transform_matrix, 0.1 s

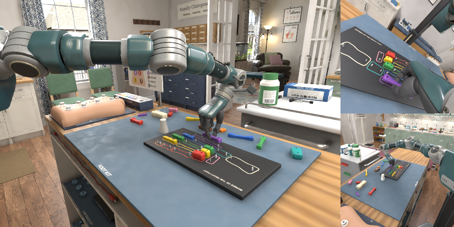R 216 -656 57, -1 1 -100, -51 86 1, 1, tips 15 36 124, 16 59 125, 7 45 63, -10 43 56, -22 41 51. Base. Camera -478 -523 362, 95 2 -30, 1 -100 -4
matrix: -0.857 -0.514 -0.007 0.216 -0.514 0.857 0.012 -0.656 0.000 0.014 -1.000 0.057; gripper: 0.001; thumb: 0.015 0.036 0.124; index: 0.016 0.059 0.125; middle: 0.007 0.045 0.063; ring: -0.010 0.043 0.056; little: -0.022 0.041 0.051
base: 0.000 0.000 0.000

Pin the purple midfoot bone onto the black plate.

matrix: -0.866 -0.499 -0.018 0.215 -0.499 0.866 0.039 -0.656 -0.004 0.042 -0.999 0.056; gripper: 0.000; thumb: 0.016 0.048 0.120; index: 0.017 0.046 0.121; ring: -0.010 0.044 0.056; little: -0.021 0.041 0.051
